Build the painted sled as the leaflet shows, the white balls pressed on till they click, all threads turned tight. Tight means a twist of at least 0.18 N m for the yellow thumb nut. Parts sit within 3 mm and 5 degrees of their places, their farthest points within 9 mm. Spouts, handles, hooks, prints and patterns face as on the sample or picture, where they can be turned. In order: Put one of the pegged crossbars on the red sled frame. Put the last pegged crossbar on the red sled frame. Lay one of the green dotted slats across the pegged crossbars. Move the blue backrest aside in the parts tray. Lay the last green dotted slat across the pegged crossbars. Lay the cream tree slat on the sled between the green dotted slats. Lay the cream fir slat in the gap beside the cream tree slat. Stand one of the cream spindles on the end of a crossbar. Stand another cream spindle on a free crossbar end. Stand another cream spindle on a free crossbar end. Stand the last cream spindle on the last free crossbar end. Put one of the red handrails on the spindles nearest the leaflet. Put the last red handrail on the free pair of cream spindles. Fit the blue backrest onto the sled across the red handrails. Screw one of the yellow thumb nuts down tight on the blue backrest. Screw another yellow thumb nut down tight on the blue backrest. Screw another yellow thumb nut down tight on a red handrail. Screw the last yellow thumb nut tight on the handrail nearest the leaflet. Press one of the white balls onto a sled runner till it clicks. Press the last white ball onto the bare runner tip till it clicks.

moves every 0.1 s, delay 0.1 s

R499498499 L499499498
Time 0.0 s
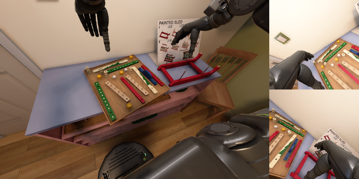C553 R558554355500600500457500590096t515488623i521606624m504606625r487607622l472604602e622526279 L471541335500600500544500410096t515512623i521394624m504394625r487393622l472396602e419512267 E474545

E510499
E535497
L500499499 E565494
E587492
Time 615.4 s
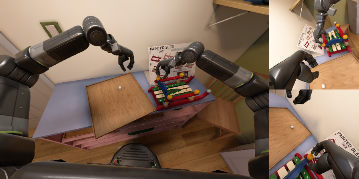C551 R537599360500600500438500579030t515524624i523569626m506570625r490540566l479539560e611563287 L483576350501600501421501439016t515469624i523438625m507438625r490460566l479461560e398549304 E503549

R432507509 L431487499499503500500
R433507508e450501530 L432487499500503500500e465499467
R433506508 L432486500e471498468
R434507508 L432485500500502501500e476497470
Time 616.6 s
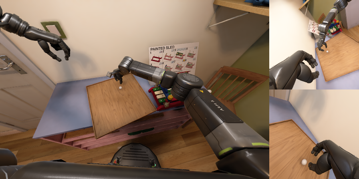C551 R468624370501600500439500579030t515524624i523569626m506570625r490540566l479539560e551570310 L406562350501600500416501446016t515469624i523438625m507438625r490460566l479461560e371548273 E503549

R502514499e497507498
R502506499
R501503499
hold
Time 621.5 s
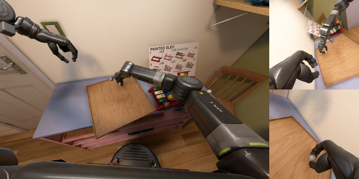C551 R470625369500600501441500580018t515530624i524562626m506562625r490542556l478542551e552573309 L418565350500600500416500445016t515469624i523438625m507438625r490460566l479461560e372549274 E503549

R545452503500510500500 L565514497500498500500
R556462505500511500500 L566515497500497500500
R563474506499512500500 L566516498
R566484506499513500500e546491490 L565515498501497499500
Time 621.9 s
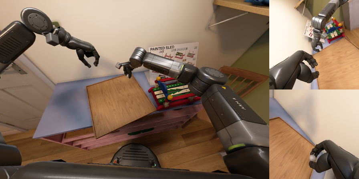C551 R489608371500600501453499588018t515530625i525562626m506562625r490543556l478542551e567564310 L445572350499600500418499443016t515469624i523438625m507438625r490460566l479461560e376550282 E503549

R567489506499514500500e545492487 L564515497501497499500
R568491506500514500500e543494485 L565515497500497500500
R568491505500514500500e540495483 L565515497500497500500
R568491506500514500500 L565515497501497500500
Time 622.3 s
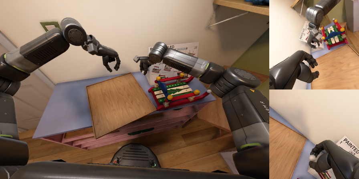C551 R517603374500600501472499596018t515530625i525562626m506562625r490543556l478542551e586560305 L471578349499600499420499439016t515469624i523438625m507438625r490460566l479461560e386551294 E503549

R568491506500515500500 L565515497501497499500
R567492506500515499500 L564515498500497499500e546501528
R567491506500515499500 L564515498500497500500e551500526
R567490506500515500500 L564515498501497500500e554501523
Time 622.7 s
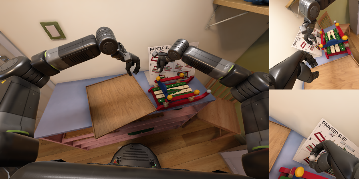C551 R545600377500600501493499600018t515530625i525562626m506562625r490543556l478542551e601559297 L498585349500600499423500436016t515469624i523438625m507438625r490460566l479461560e403552307 E503549

R568491506500514500500 L564515497501497500500
R567491506500514499500 L564515497500497500500
R567490506500514499500e515493486 L564515497500497499500
R567491506500513500500e513491488 L564516498501497499500
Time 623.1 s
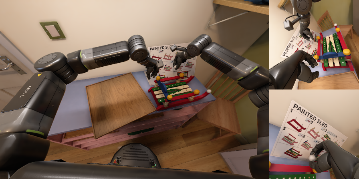C551 R573597380500600500514500599018t515530625i525562626m506562625r490543556l478542551e610557289 L525592348499600499426499433016t515469624i523438625m507438625r490460566l479461560e427553315 E503549

R566495506500512500500 L561518498501497499500
R565501506500512499500 L558522498
R560512506500511499500 L548531498500498500500
R549526504500509500500 L530543499e534519492
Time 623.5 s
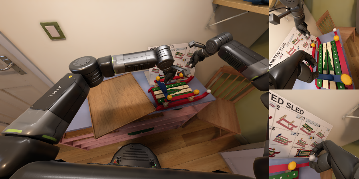C551 R601596384500600500531500595018t515530625i525562626m506562625r490543556l478542551e614555284 L551601348500600499428499431016t515469624i523438625m507438625r490460566l479461560e452556316 E503549

R532535502500506500500t503512496i498491497 L512546500501499499500
R515534501501503499500 L501541501
R502526500501501499500 L498529499
R499517499 L498519499
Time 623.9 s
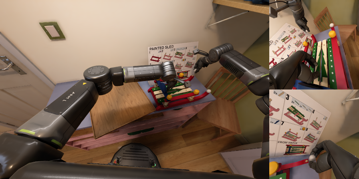C551 R613610385500600500538500593018t516529624i524562626m506562625r490543556l478542551e614560283 L556618348500600500429500430016t515469624i523438625m507438625r490460566l479461560e461565313 E503549

R499509498 L499513499
R499504499 L499509499
L498506499
L498503499
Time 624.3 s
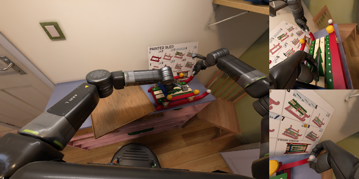C551 R613614385500600500538500592018t516529624i524562626m506561625r490543556l478542551e614563283 L556624348500600500429500430016t515469624i523438625m507438625r490460566l479461560e461569313 E503549

L498502500
hold
hold
Rt501513497i498492497m500497499
hold
